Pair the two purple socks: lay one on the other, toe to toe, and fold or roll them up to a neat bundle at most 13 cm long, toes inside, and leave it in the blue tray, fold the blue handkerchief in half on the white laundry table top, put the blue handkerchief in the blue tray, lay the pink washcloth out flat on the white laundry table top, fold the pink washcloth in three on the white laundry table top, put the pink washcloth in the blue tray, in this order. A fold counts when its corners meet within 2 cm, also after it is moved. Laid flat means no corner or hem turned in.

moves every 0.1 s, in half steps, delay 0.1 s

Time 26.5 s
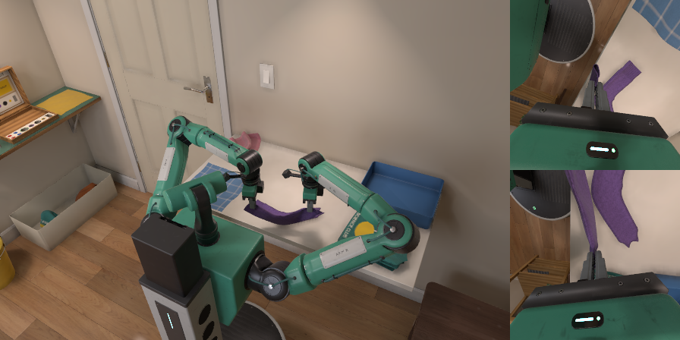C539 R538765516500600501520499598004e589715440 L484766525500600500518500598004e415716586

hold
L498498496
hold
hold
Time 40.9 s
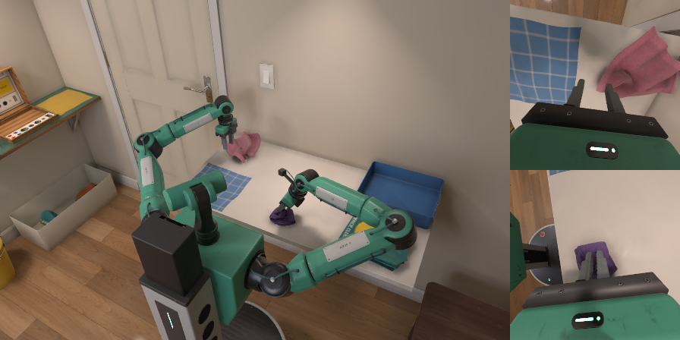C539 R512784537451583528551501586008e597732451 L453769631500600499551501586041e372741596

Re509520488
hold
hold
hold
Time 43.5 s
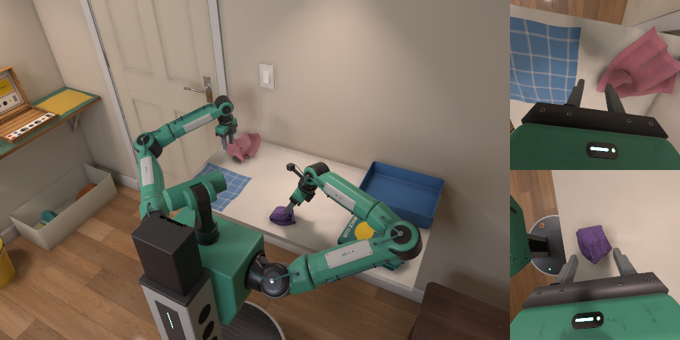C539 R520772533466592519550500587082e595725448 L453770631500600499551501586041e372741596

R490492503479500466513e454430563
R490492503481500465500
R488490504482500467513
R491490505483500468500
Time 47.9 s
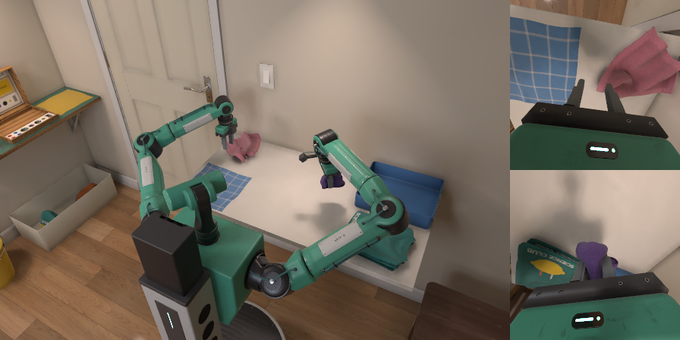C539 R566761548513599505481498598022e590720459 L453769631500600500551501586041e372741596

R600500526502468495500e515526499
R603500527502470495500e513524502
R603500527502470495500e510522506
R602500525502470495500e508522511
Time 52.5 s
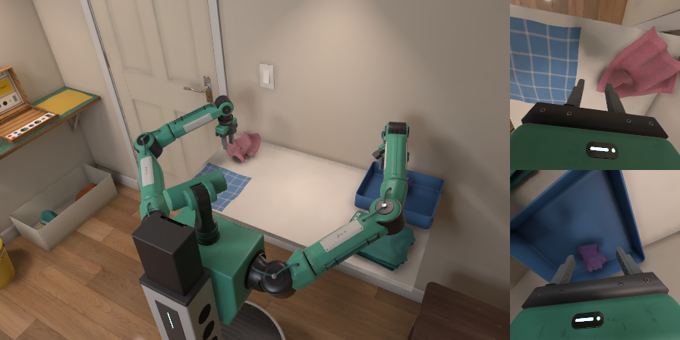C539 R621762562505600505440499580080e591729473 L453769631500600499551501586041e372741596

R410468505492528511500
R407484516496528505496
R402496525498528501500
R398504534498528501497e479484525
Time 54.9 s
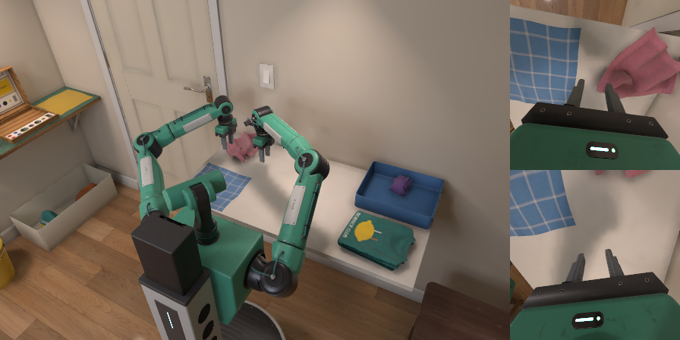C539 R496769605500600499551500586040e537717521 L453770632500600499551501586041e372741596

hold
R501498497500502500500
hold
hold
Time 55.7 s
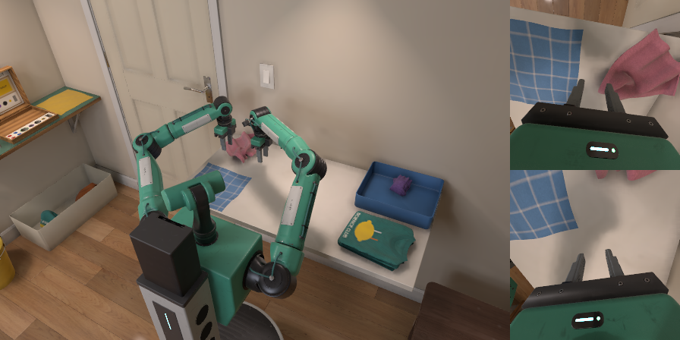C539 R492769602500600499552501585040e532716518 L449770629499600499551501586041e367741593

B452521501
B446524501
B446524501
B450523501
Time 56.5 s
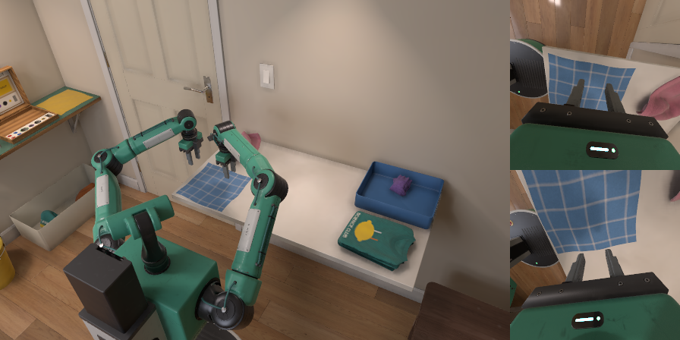C539 R458768577501600500551500586040e499717494 L414769603500600500551500586041e334741568

hold
hold
R497496495
hold
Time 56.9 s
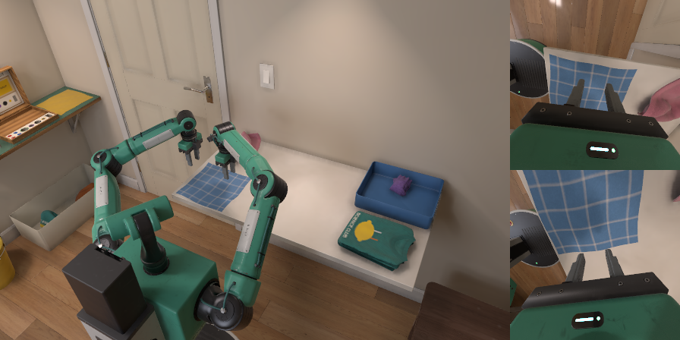C539 R459769578500600499551500586040e499717494 L415770604500600499551501586041e334741568

hold
hold
R508538494 L502536495
R514576488500498500500 L504574491
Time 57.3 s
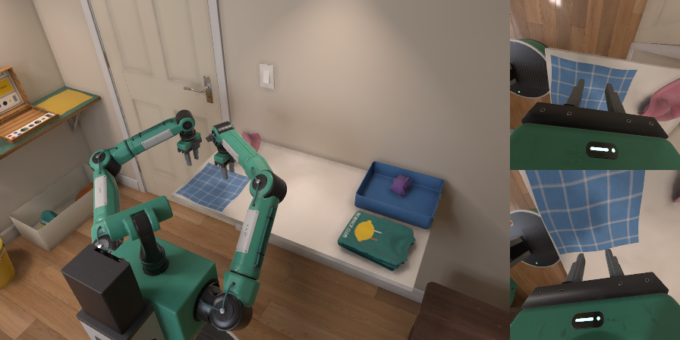C539 R458769577500600500551500586040e499717494 L415770604500600500551500586041e334741568

R518592488 L504590491
R517582489 L504580491502500499500e488530504
R510560490 L502560492
R503538494501500502500 L502538495
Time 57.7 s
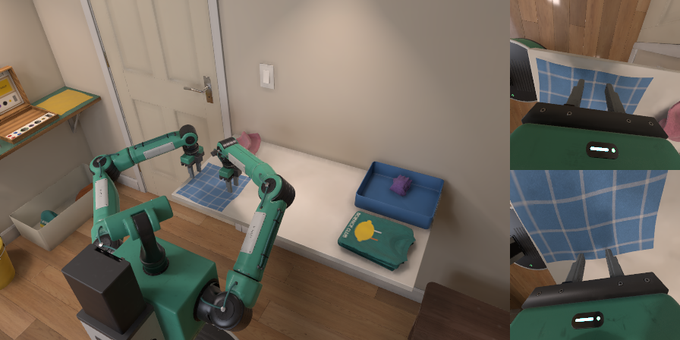C539 R462789575500600499550500586040e507724495 L415790602500600500550500586041e330749569

R501528497 L501528497
R501526497 L499524498
R501514497 L501514497
hold
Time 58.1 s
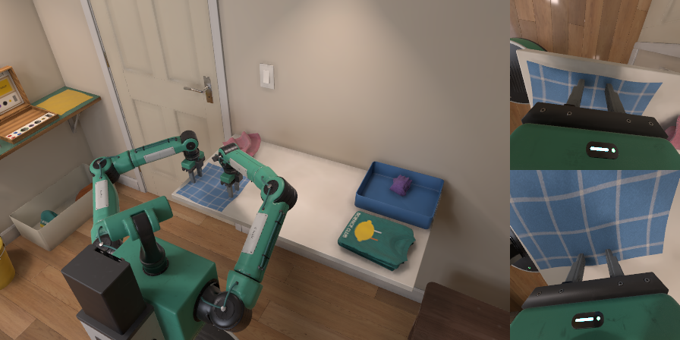C539 R462793575500600501551500586040e508725495 L415794602500600500550500586040e330751569

hold
R500508496500498500492 L501508497500500500492
R500508496500498500490 L500508496500500500485
R500508496498500501492
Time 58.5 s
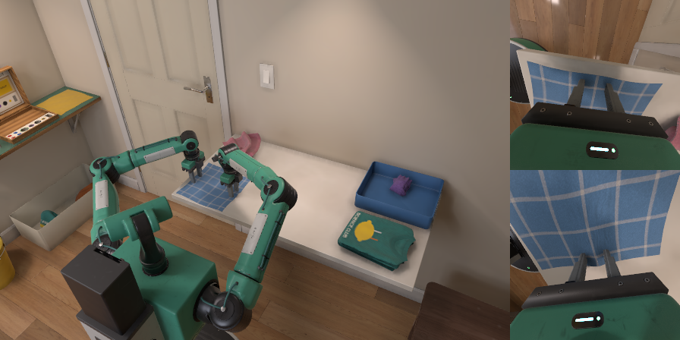C539 R462793575500600501550499587030e508725495 L415794602500600500550500586025e330751569

R501508497498500501490 L499506498502498499491
R500506496500500500491
R499506494500500500490 L499506498500500500493
hold
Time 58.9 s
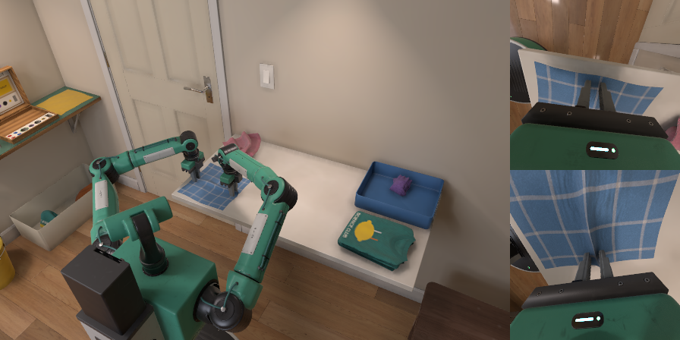C539 R461793575500600501550499587011e508725495 L415794601500600500550500587010e330751569

R500506496498500501494 L498504496500500500497
R499504494
L498504496503500501495
R499504494e496498502
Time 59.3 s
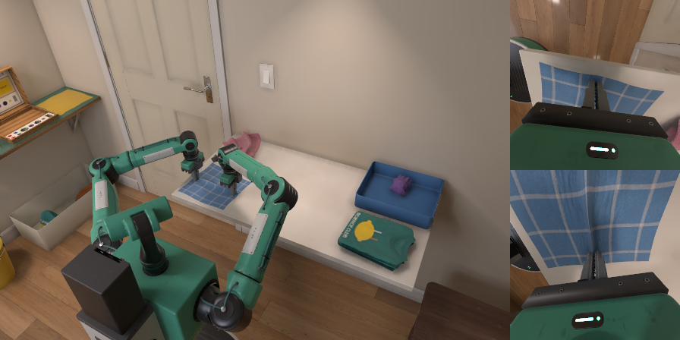C539 R461793574500600500550500587002e508725495 L415794601500600500550500587000e329751569

R499500494 L500500496500500500500
R497482495 L499482494
R497460495500500500500 L499460494
R498436496 L502434495
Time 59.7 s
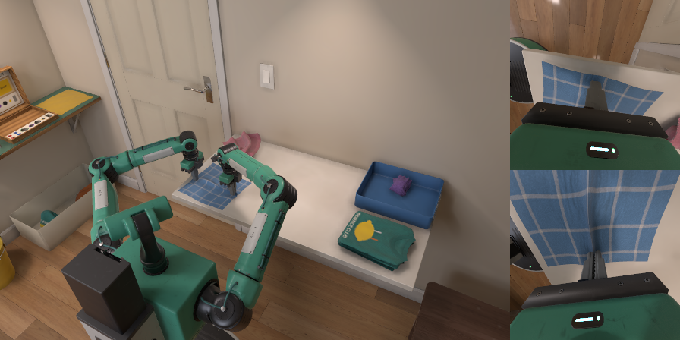C539 R461790574500600500550500587002e507723494 L414790601500600500550500587000e329750569

R499422498 L503422496
R502416499 L505416497e521464498
R508418498 L510418497e525458496
R522428490 L524428489
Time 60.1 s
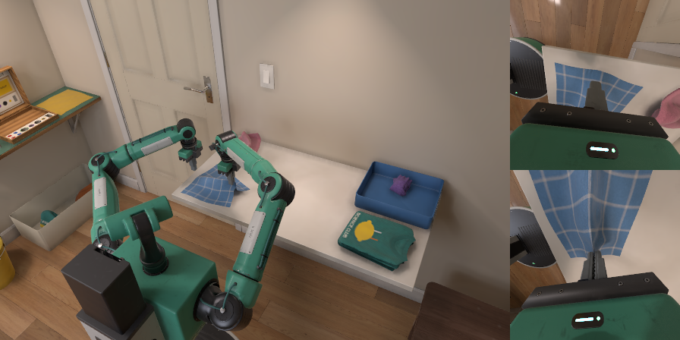C539 R461773574500600500550500587002e505717491 L416773600500600500550500586000e332742568

R542444482 L541444480
R565462472 L563462469501498502500e555456497
R580474464500498500500 L577474461e563454495
R586482458 L586480456e572468498
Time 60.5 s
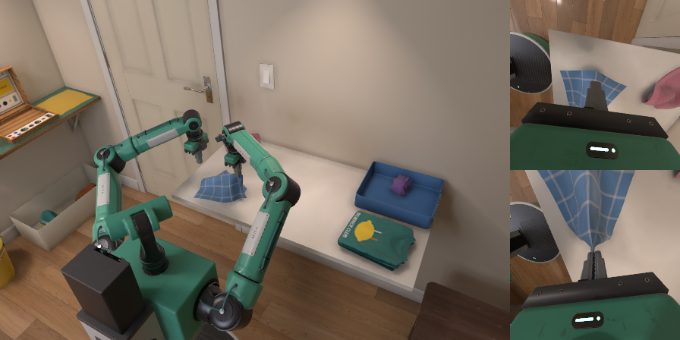C539 R474763569500600500550500587002e513713484 L428764595499600500550500587000e343733568

R586486458 L586486456e575484501
R589484459e551496452 L587486455e578484497
R589482459e549498451 L587484455499498498500e580482493
R586482458500498500500e548502454 L587482455
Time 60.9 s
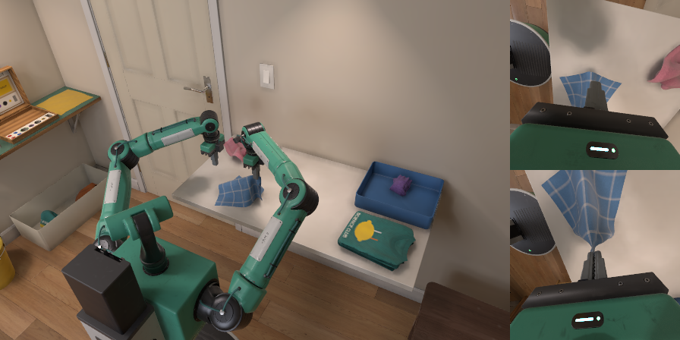C539 R493760560500600500549500587002e525712473 L447761586500600500549500587000e360729567

R581486461e544506458 L580486459502498499500
R552492474 L549492474
R517496489 L515496490
hold
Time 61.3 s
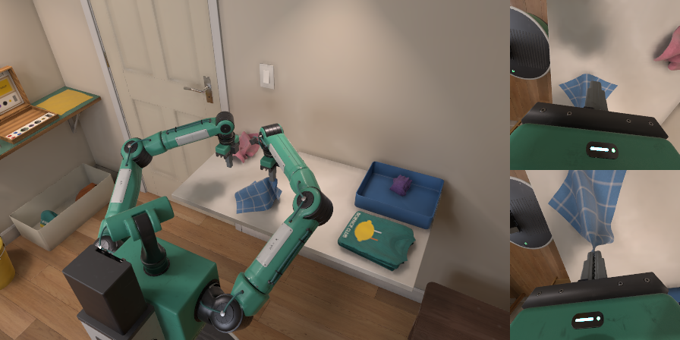C539 R505759555499600500549500587002e532712467 L459759581499600501548500588000e370726565

hold
hold
R502498499 L501498497
hold
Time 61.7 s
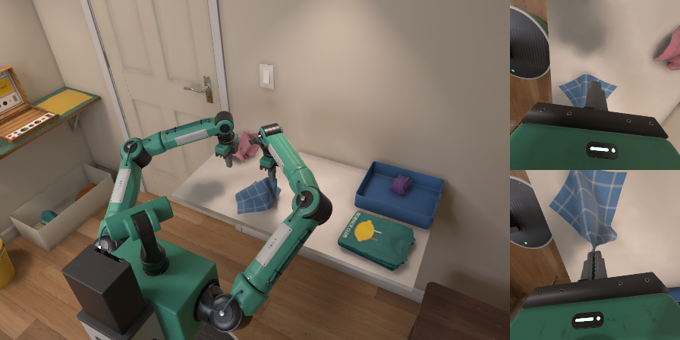C539 R504759555500600500549500587002e532712467 L458759581500600500548500588000e370726565

hold
hold
hold
hold
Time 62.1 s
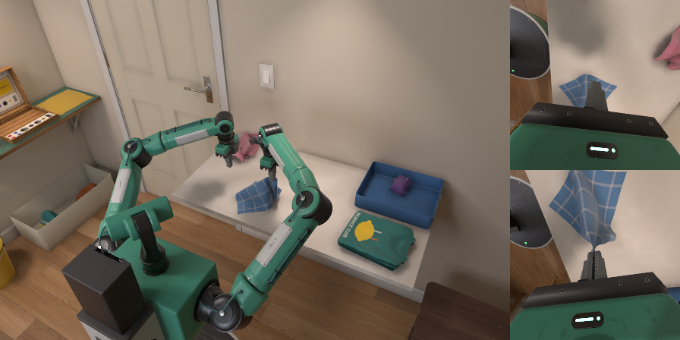C539 R505759555500600500549500587002e532712467 L458759581500600500548500588000e370726565

hold
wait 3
L504520491492496486511
L507540483487492471522
L507550483484492466500
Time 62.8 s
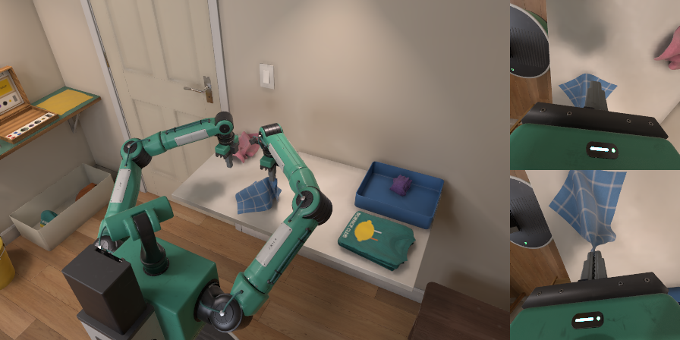C539 R505759555500600500549500587002e532712467 L459762580507600497546499589014e365731568

L507548480484492466511
L509548479484490466500
L509548479484490466511e445558516
L509548479484492466500e446562513
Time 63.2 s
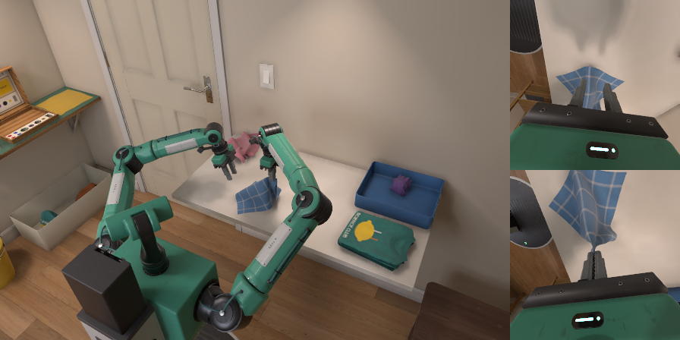C539 R504759555500600500549500587002e532712467 L461773576532594488539498592042e352743572

L510548481482492467506e448562510
L511544483486492474500
L514538483491494480500
L517532486496498488500
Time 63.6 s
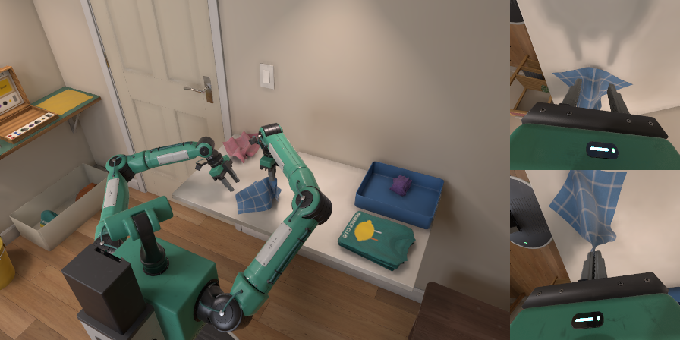C539 R504759555500600500549500587002e532712467 L463783573553583482533500594050e344754573

L519530490498500496500
L520530491
L520526491
L511516494
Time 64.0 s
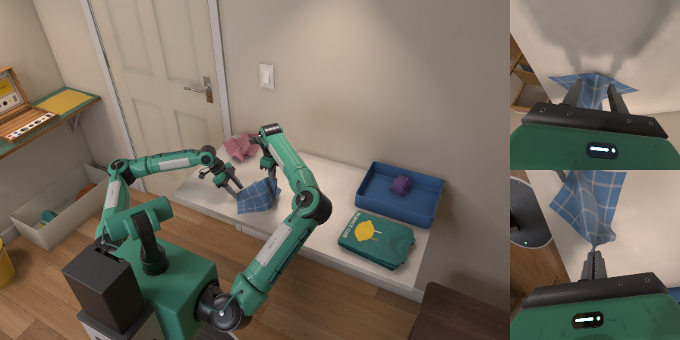C539 R504759555500600500549500587002e532712467 L467790571555581481533500595050e346757574

L503504496
hold
hold
hold
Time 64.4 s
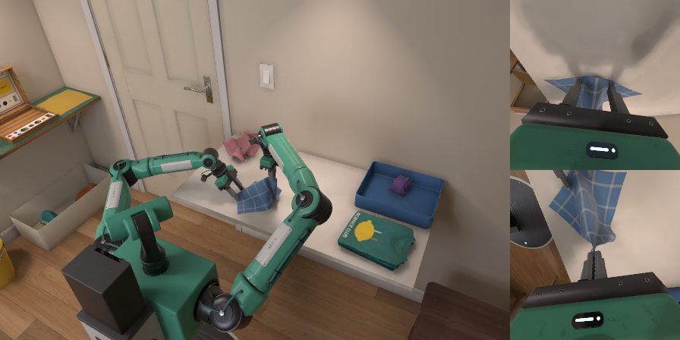C539 R504759555500600500549500587002e532712467 L469792571555581481532500595050e347758574

hold
hold
hold
hold
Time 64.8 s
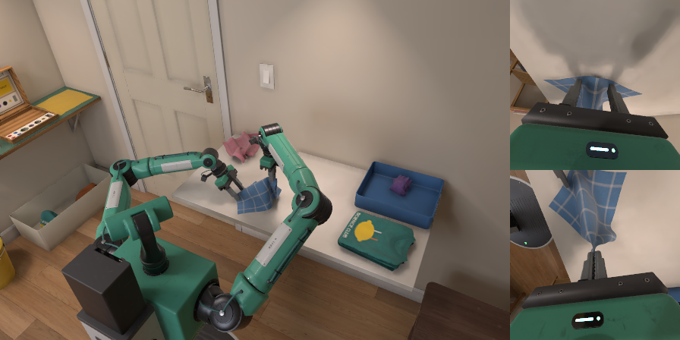C539 R504759555500600500549500587002e532712467 L469792571555581481532500595050e347758574

hold
hold
hold
L499498498500500500490
hold
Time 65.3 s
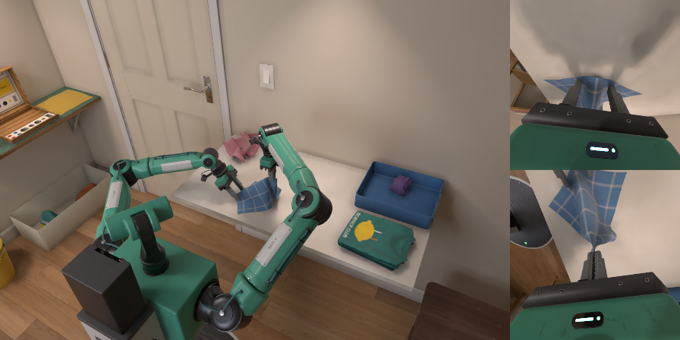C539 R504759555500600500549500587002e532712467 L469792571555581481532500595045e347758574

L500498500
L500498500500500500497
hold
hold
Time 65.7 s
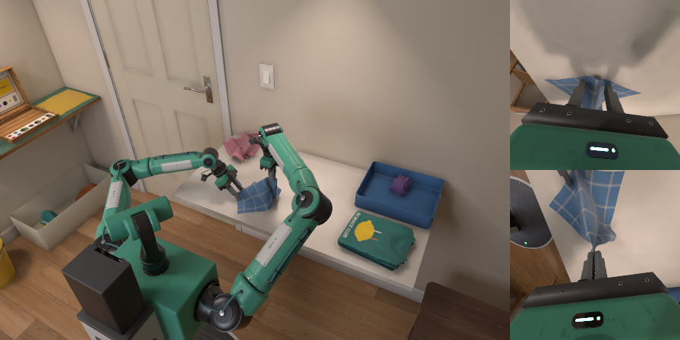C539 R504759555500600500549500587002e532712467 L469792571555581481532500595037e347758574

L501498497500500500490
L499498498500500500490
L500498500500500500490
hold
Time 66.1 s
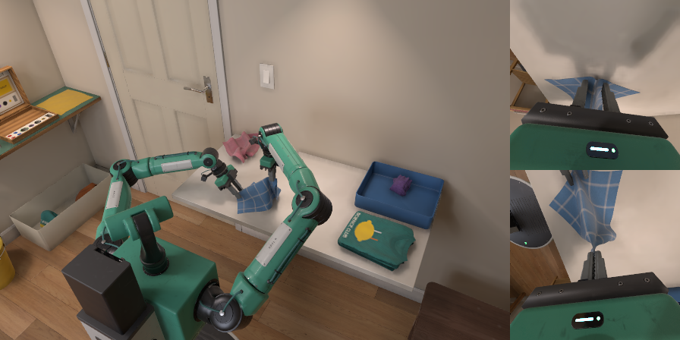C539 R504759555500600500549500587002e532712467 L469792571555581481532500595017e347759574

hold
L499498498502500499491
L500498500
L500498500500500500500
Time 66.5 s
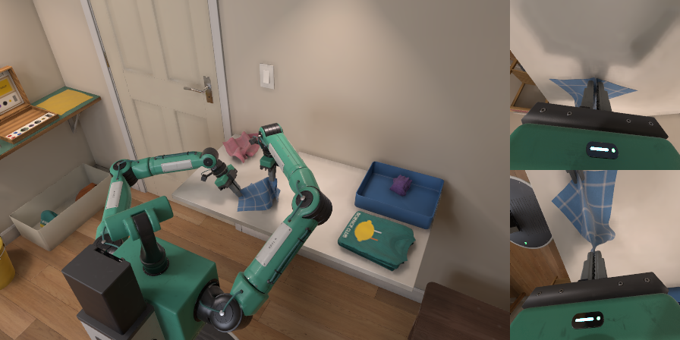C539 R504759555500600500549500587002e532712467 L469792571556581481532500595007e347759574

hold
hold
L499498498500500500495
hold
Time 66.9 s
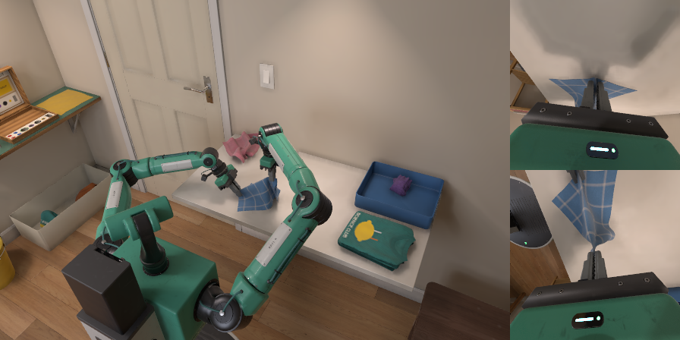C539 R504759555500600500549500587002e532712467 L469792571555581481533500595002e347759574

hold
L500498500
L498498501
L490482507503504510500
L480458513503508523500
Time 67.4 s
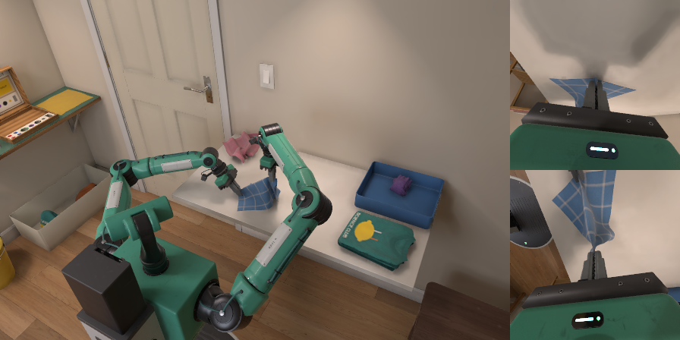C539 R504759555500600500549500587002e532712467 L468792572555581481533500594002e348758574

L475442516507510530500e540442494
L474440519510510531500e543434491
L476438519513508532500
L478438519517508532500
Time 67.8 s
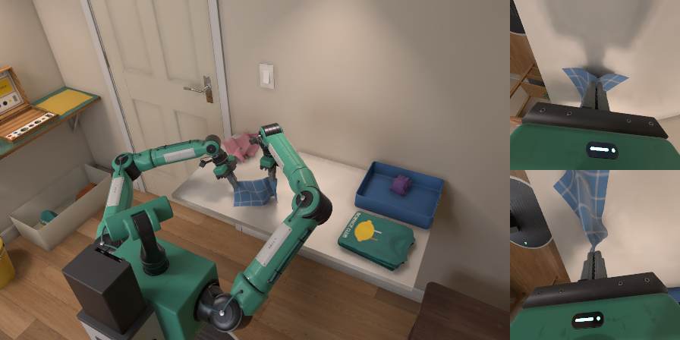C539 R504759555500600500549500587002e532712467 L463780576535592481540504592002e355745572

L483438516521510530500
L485438515521510530500
L489438513521508530500
L491436512521508530500e555442471
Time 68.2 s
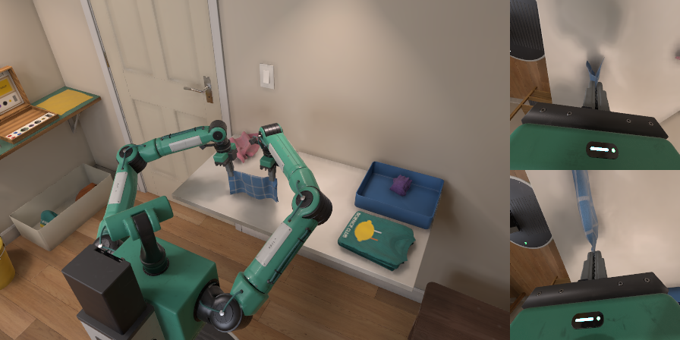C539 R504759555500600500549500587002e532712467 L459767579512599493546501589002e366732568

L494454506514506522500e540458476
L498480501
L498498501
hold
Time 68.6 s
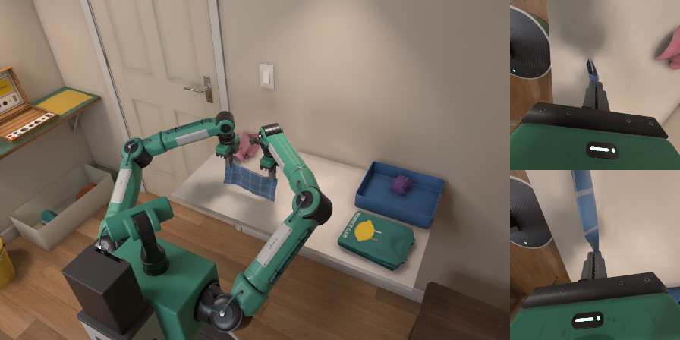C539 R505759555500600500549500587002e532712467 L459759581499600500549500587002e371727565

hold
hold
hold
L499498498
